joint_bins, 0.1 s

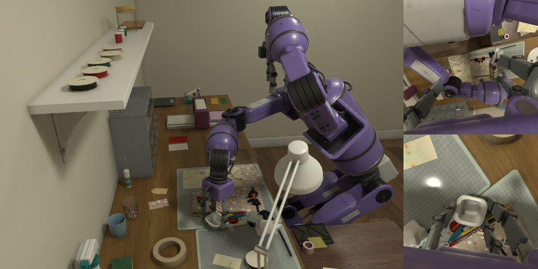R joints 125 5 -72 56 -101 87 39, 577 311 42, 7 6 -100, 63 -78 0, 67. L joints 170 75 -66 111 -32 115 -88, 329 109 473, -2 0 -100, 0 100 0, 128. Torso joints 259. Camera 681 1264 869, -6 -89 -45, -100 8 -3

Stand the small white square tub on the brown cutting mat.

130 131 129 132 129 130 129 129 128 128 128 128 128 128 128 255 128
